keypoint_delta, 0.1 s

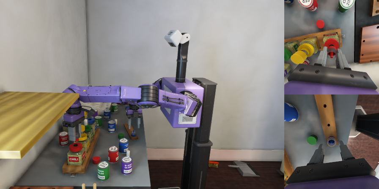R -34 547 1228, 0 100 1, 96 0 28, 49. L -303 460 892, 0 100 0, -33 0 -94, 31. Base. Camera 627, 1 26 97, 100 -4 0

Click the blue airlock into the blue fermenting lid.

R499534499 L498520500505501510499500492 B500500500
